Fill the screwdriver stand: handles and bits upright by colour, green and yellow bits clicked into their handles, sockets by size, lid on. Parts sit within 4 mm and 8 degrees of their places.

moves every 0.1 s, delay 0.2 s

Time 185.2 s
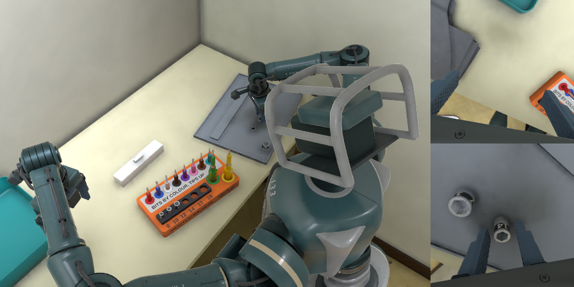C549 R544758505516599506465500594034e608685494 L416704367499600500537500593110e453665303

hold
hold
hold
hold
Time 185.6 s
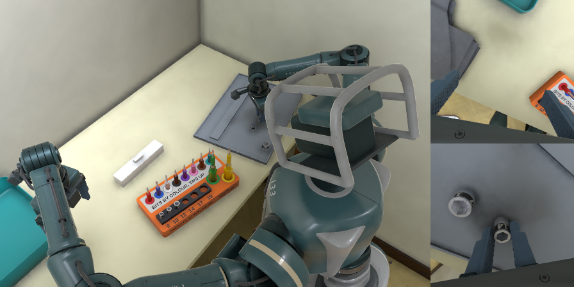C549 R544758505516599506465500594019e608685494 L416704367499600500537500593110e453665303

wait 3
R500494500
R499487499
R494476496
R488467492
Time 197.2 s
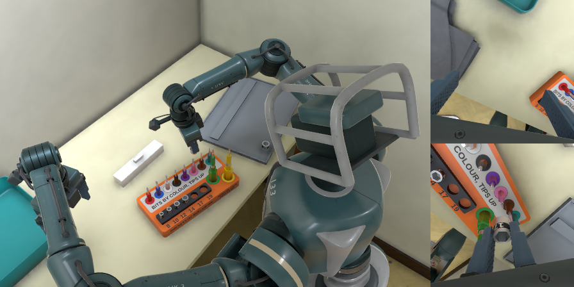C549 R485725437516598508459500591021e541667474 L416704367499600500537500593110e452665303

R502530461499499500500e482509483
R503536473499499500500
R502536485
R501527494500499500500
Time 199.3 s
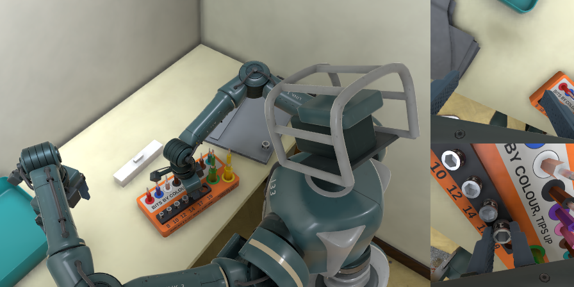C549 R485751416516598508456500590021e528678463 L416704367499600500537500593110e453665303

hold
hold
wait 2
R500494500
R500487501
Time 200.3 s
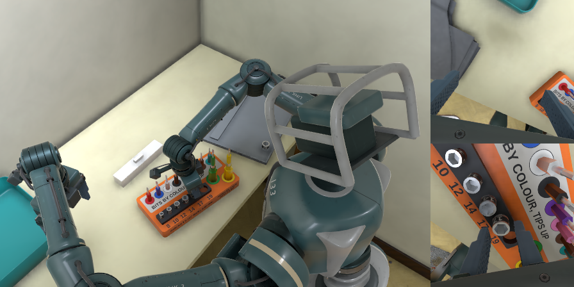C549 R485746417516598508456500590032e529676464 L416704367499600500537500593110e453665303

R504473542500501500500
R509480546500502500500
R515486547
R520491546
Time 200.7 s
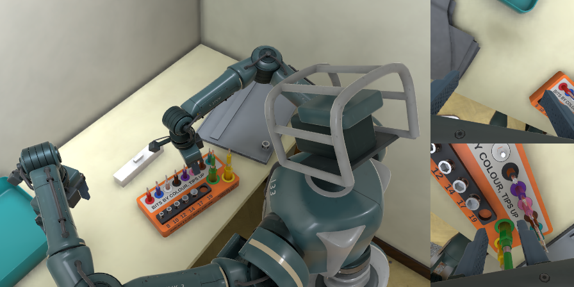C549 R486732430516598508458500591040e537669471 L416704367499600500537500593110e453665303

R527497543501501500500
R532501540e540499523
R537505535500501499500e542501521
R540508530500502499500e545504520
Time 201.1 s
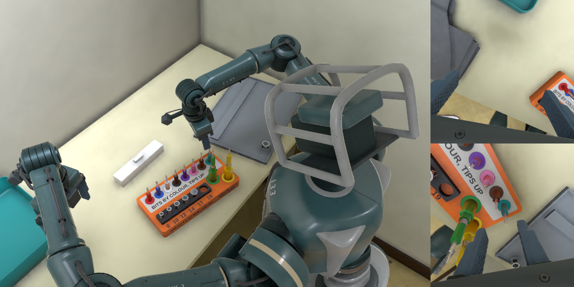C549 R494728450515599507459500591040e552668482 L416704367500600501537500593110e453665303

R543512525
R544514521500501500500
R546517516500501500500
R546518512
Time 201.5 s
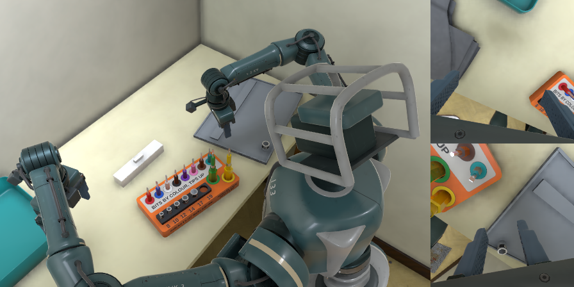C549 R511731464516598507461500592040e571670491 L416704367499600501537500593110e453664303

R546520508500502499500
R545522505
R540523502
R532522500500501500500
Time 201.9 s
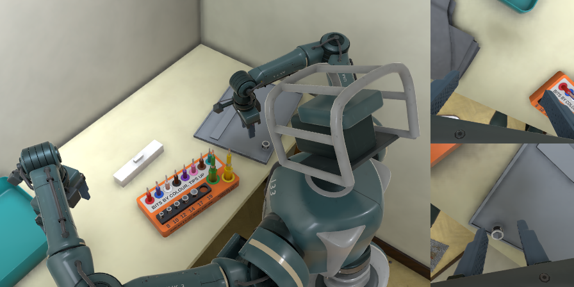C549 R532739470516599507463500593040e592676495 L416704367500600501537500593110e453665303

R518518500
R506513500
R501507500
hold
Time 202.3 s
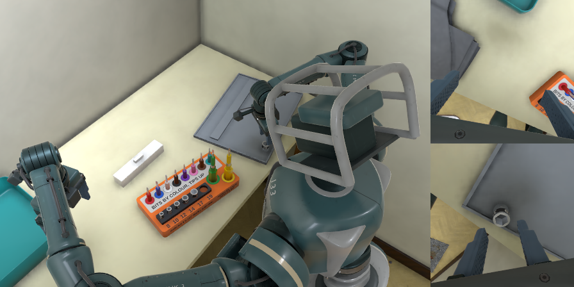C549 R545749471516599507464500593040e606682494 L416704367499600500537500593110e453665303

R500500500
hold
R500501500
R500508500500501500500e497499500
R499515500
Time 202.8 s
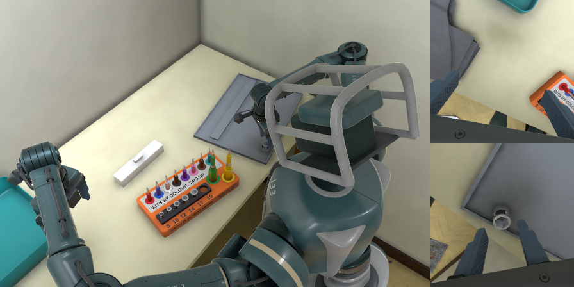C549 R546751471516598507464500593040e606683494 L416704367499600500537500593110e453665303

R499516501
R500515500
R500509500
hold
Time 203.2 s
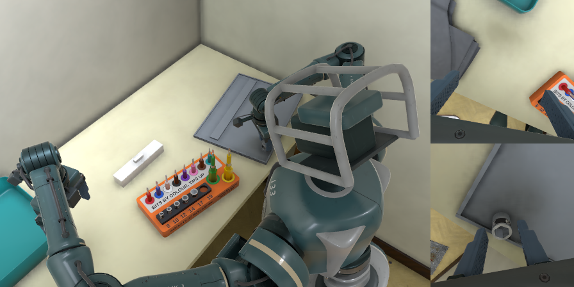C549 R545756471516598506465500594040e604683494 L416704367500600500537500593110e453665303

hold
R500500500499501500460
hold
R500500500500500500500
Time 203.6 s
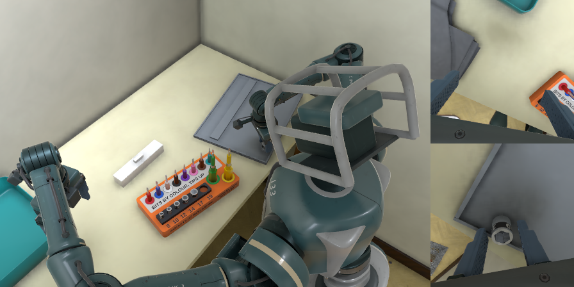C549 R545758471516598506465500594040e604684495 L416704367499600500537500593110e453665303

hold
hold
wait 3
R500494500
R500486500
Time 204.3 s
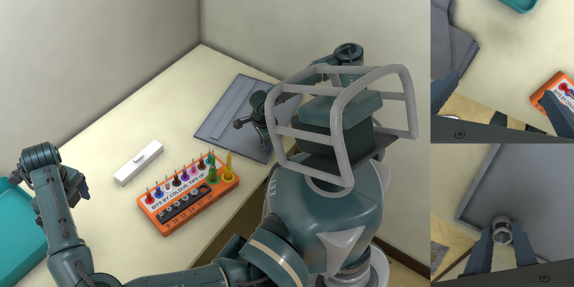C549 R545758471516598506466500594025e604684495 L416704367499600500537500593110e453665303

R499474500
R496463500
R484458502500499500500
R471457503500498500500e474478501
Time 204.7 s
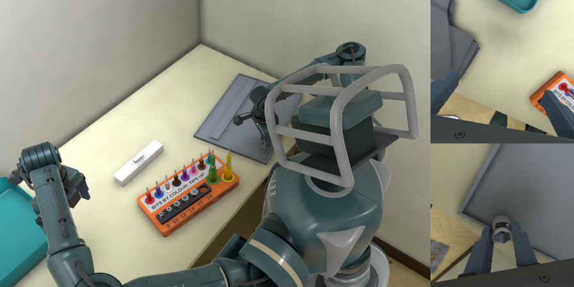C549 R545752471516599506466500594025e605683494 L416704367499600500537500593110e453665303

R463459501500496500500e465475500
R460461498500495500500
R459462495500495500500
R459463492501496500500
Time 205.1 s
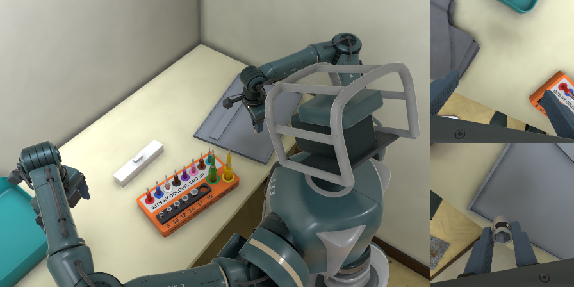C549 R534733471516599506463500593025e596674494 L416704367499600500537500593110e453664303

R458466488501496500500
R458469483500495500500
R459473476500495500500e457481482
R460479470500495500500e457483479
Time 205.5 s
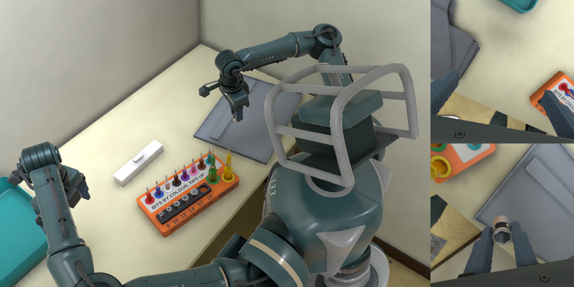C549 R516717468516598508456500590025e578665491 L416704367499600500537500593110e453665303

R464489462500495501500e458489478
R469499457500496501500e462494478
R477511454500496500500
R485522453500495500500
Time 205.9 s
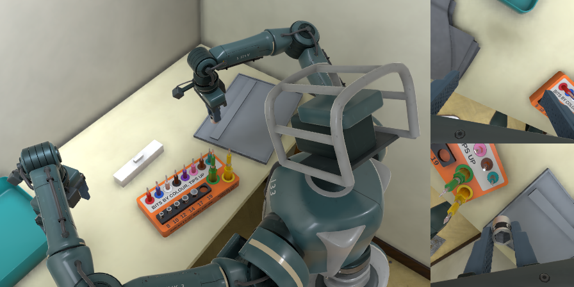C549 R499708454515598509450500586025e559658482 L416704367499600500537500593110e453664303

R492532457500495500500
R497538461499495500500
R500544468499495501500
R502547474500495501500
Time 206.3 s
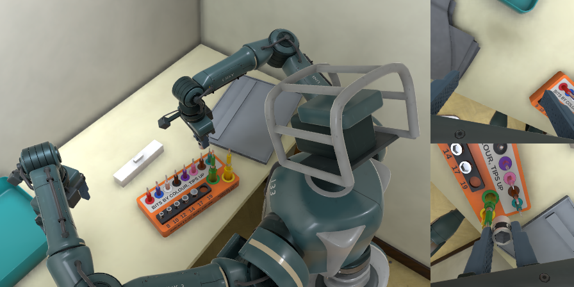C549 R492717434515598510444500583025e544660473 L416704367499600500537500593110e453664303

R502545482500496500500
R501540490499496500500e490517496
R501529496499496500500
R501518499
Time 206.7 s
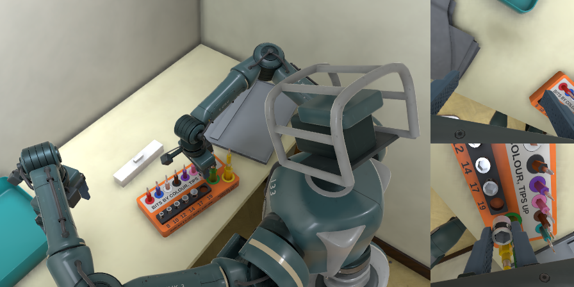C549 R492737423514598511438500578025e536669470 L416704367499600500537500593110e453664303

R500508500
hold
hold
hold
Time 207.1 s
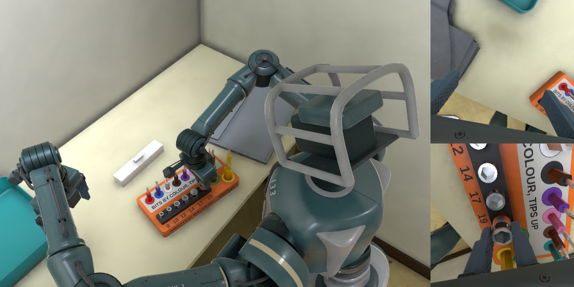C549 R492746422513598511435500576025e535673469 L416704367499600500537500593110e453665303

R500501500
R500504500
R500505500
R499505500
R499505500
R500505500
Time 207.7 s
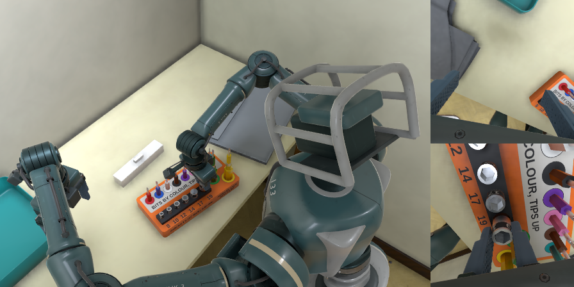C549 R492747422514598511435500576025e534674469 L416704367499600500537500593110e453665303

R500505500
R500505500
R500505500
R500505500501500500510
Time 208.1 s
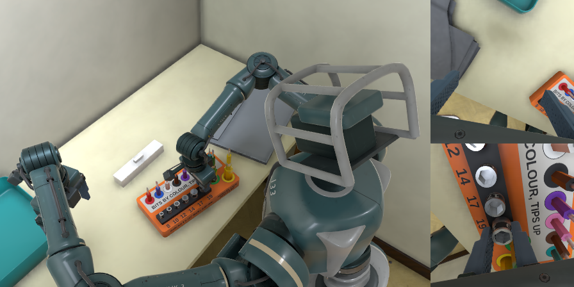C549 R492750422513598511435500576025e534675469 L416704367499600500537500593110e453665303

hold
hold
hold
hold
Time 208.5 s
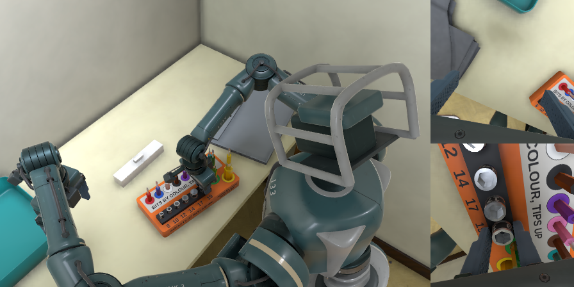C549 R492752422513598512435500576034e533676469 L416704367499600500537500593110e453665303

hold
R500494500
R500486501
R497475502499499501500
R491466505498499502500
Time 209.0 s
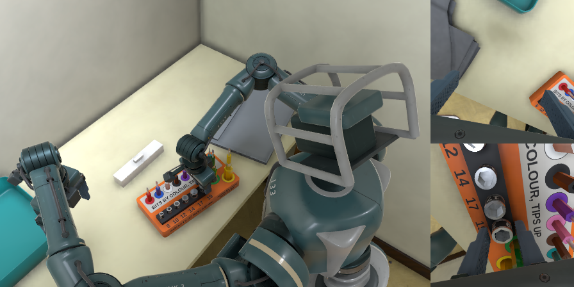C549 R492750422513598512435500576035e534676469 L416704367499600500537500593110e453665303

R478463512496498504500
R466467520494496506494
R458476525493496507500
R454484527493496508500
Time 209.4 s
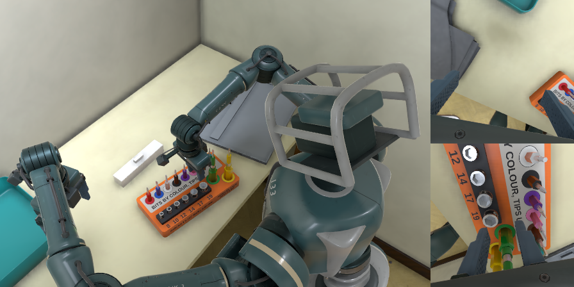C549 R485736425509599508433500574035e536670470 L416704367499600500537500593110e453665303

R452491528493495508500
R451496528493495508500
R451502528493496508500
R451508528493496507500
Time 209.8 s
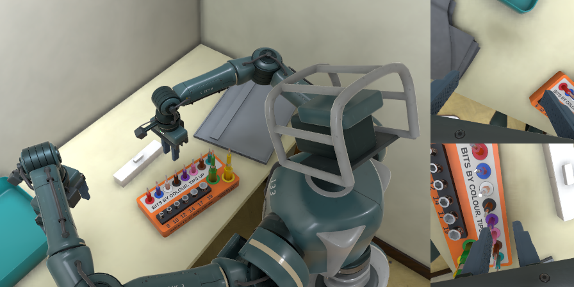C549 R465729437497600496428501569029e536672471 L416704367499600500537500593110e453665303

R456514524493496507500
R462519521494496507500
R469525517494496507500
R477533511493496507500
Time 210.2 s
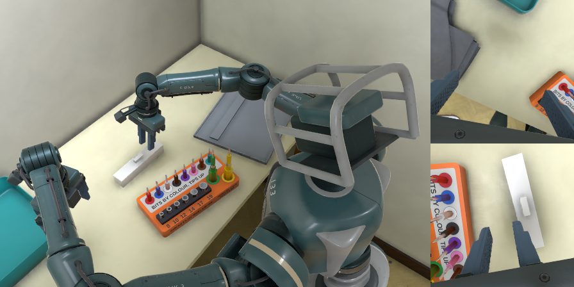C549 R446733448488598485424501565029e528680463 L416704367499600500537500593110e453665303

R486532505494497506500
R494524501496498504500
R498512500497498503500
R499505500
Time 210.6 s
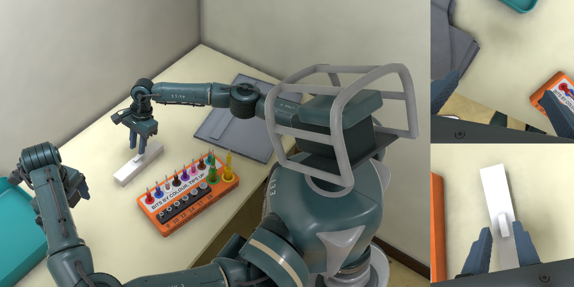C549 R438745453481595475421500561029e522690454 L416704367499600500537500593110e453665303

hold
hold
hold
R501508499500501500500
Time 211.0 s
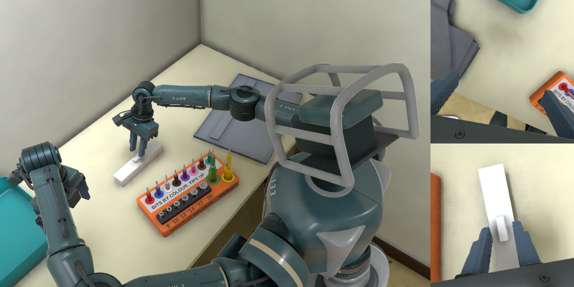C549 R437747453479594472420500560029e522692454 L416704367499600500537500593110e453665303

R501515499500502500500
R501517500
R500515500
R500509499
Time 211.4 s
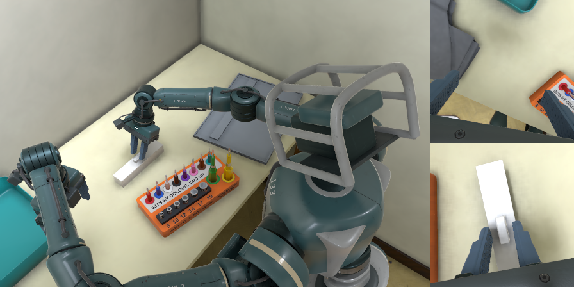C549 R437751452479594473421500561029e523694455 L416704367499600500537500593110e453665303

hold
R500501500500500500471
hold
hold
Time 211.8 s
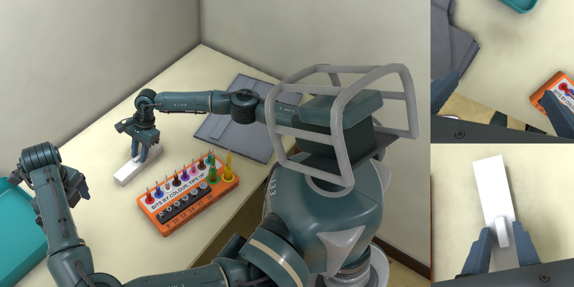C549 R437754452479594473421500561029e523696455 L416704367499600500537500593110e453665303

hold
hold
hold
hold
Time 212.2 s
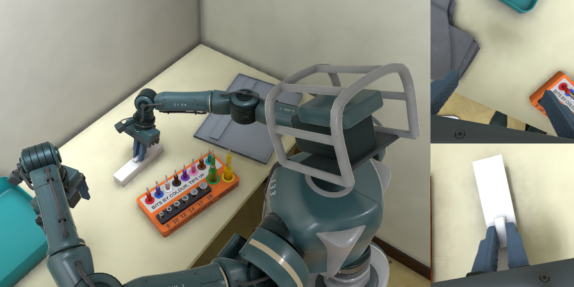C549 R437754452479594473421500561012e523696455 L416704367499600500537500593110e453665303

hold
R500495500
R501487499
R505475494500501500500
R511466488
R518460481500502500500
R524459475500504500500e523471529
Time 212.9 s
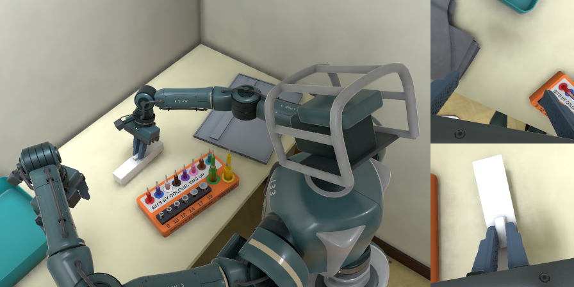C549 R438749451479594473421500562012e525693458 L416704367500600500537500593110e453665303

R528462470500504500500
R531465467499504500500
R532470465499503500500
R533474463499503499500
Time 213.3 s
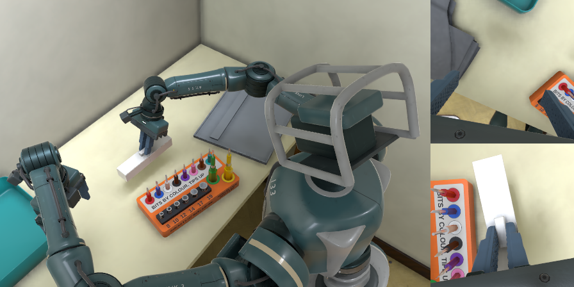C549 R448732441477594475424499565012e534682471 L416704367500600500537500593110e453665303

R535481461499504499500
R537489460499504500500
R536503461499504500500
R533516464500504499500
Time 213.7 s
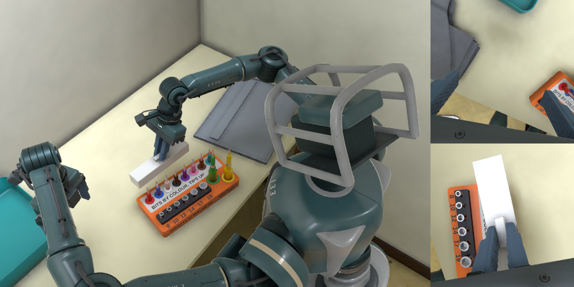C549 R463721426476594476428500570012e542673476 L416704367500600500537500593110e453665303

R524528473500503499500
R514533484499503500500e497506499
R506528493499503500500e498509501
R502517498e498507500
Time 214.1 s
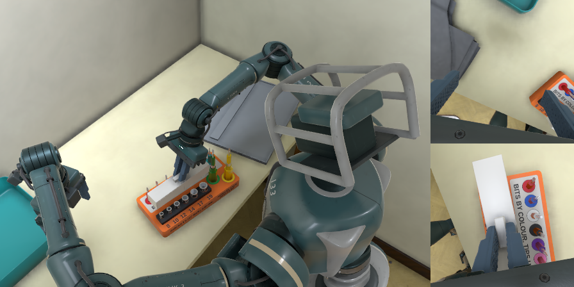C549 R476727411475594477432500574012e543672477 L416704367500600500537500593110e453665303

R500508500
hold
R500500500
hold
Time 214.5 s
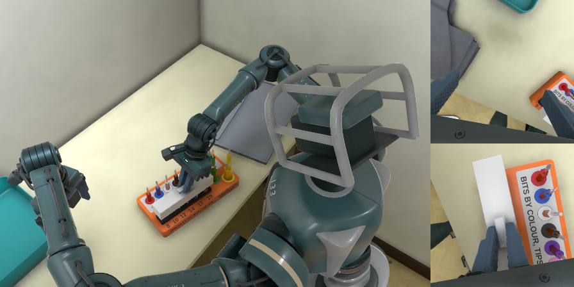C549 R478736409474594477434500576012e543675477 L416704367499600500537500593110e453665303

hold
R500502501500501500500
R500504501500502500500
R500505500
R500505500
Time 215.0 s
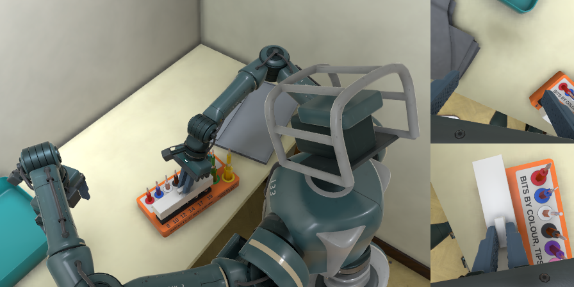C549 R478736409474594477435500576012e543675477 L416704367499600500537500593110e453665303

R500505500
R500505500
R500505500
R500505500
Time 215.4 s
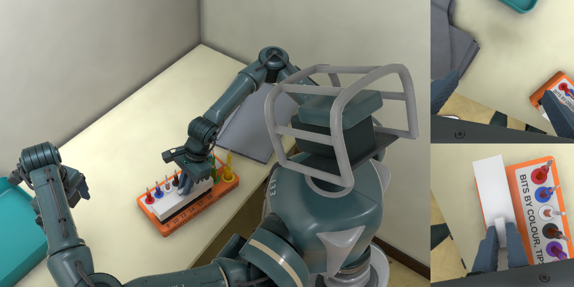C549 R478739409474594478436500577012e542676477 L416704367499600500537500593110e453665303

R500505500
R500505500
R500505500
R500505500
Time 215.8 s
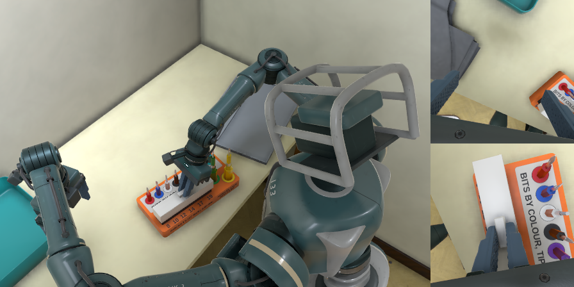C549 R478741409474594478436500577012e542677477 L416704367499600500537500593110e453665303

R500505500
R500505500
R500505500
R500505500
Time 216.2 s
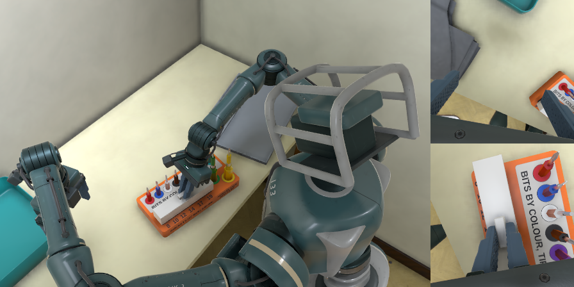C549 R478743409474594478436500577012e542678477 L416704367499600500537500593110e453665303

R500505500
R500505500
R500504500
R500504500
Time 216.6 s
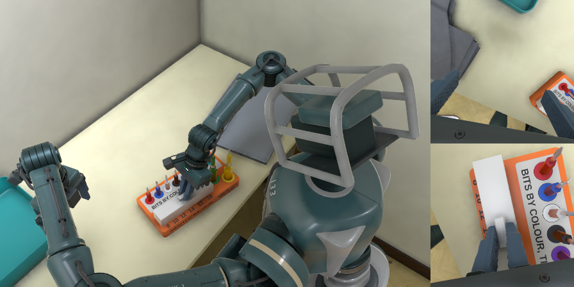C549 R478746409474594478436500577012e541680477 L416704367499600500537500593110e453665303

R500502500
R500501500500500501510
hold
hold
R500501500499500500500
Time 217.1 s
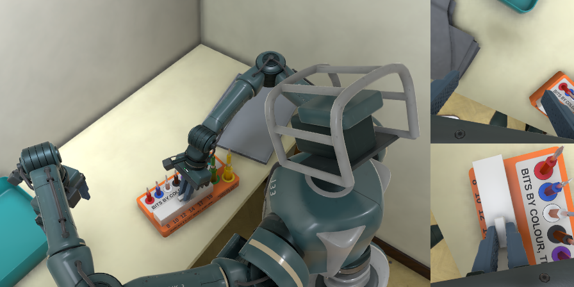C549 R478746409474594478436500577012e541680477 L416704367499600500537500593110e453665303

hold
hold
R501493500
R501484500
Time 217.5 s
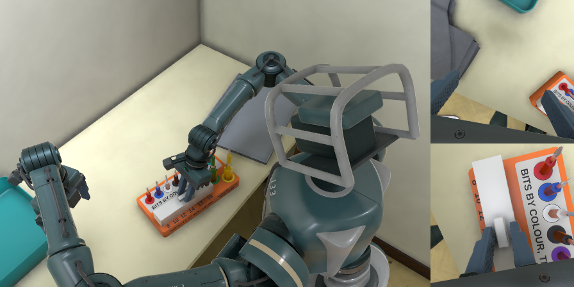C549 R478746410473594478436500577022e541680477 L416704367499600500537500593110e453665303

R500472500
R499464500500500500540
R499458500500500500540
R500454500500500500540e505475497
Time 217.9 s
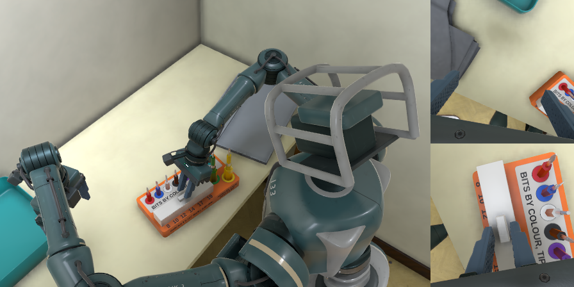C549 R478739409473594478436500577022e542677477 L416704367499600500537500593110e453665303

R504453497500500500540
R510456492500500500540
R521467484500500500540
R530478477500500500540
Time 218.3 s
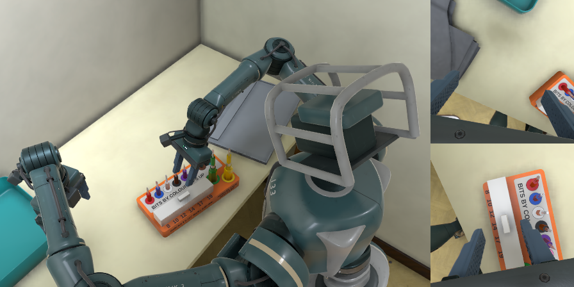C549 R479720409473594477436500577053e545667477 L416704367499600500537500593110e452664303

R533490475500500500539
R532497476
R525500481
R516500488
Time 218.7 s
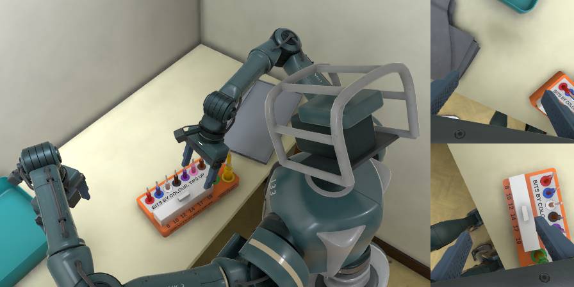C549 R490709400473594478436500577089e547659475 L416704367499600500537500593110e453664303

R508500494
hold
hold
hold
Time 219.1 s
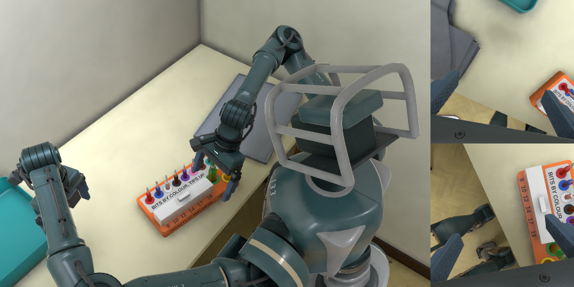C549 R498709395473594478436500577110e547657474 L416704367499600500537500593110e453664303

hold
hold
hold
hold
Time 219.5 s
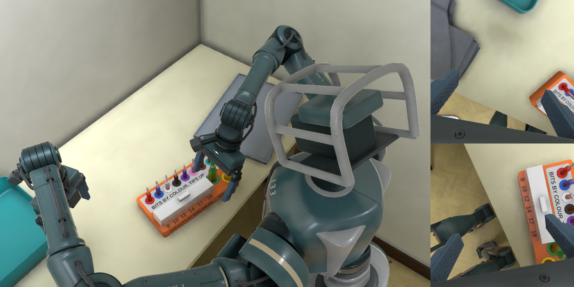C549 R498709395473594477436500577110e547657474 L416704367499600500537500593110e453664303

hold
hold
hold
hold
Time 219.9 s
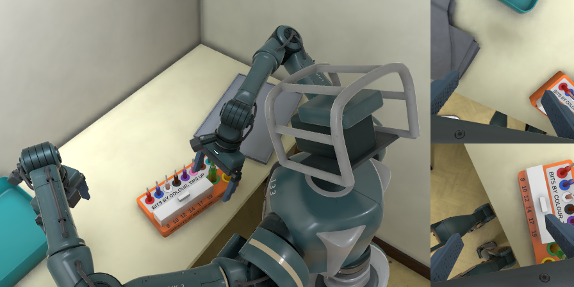C549 R498709395473594477436500577110e547657474 L416704367499600500537500593110e453664303

done
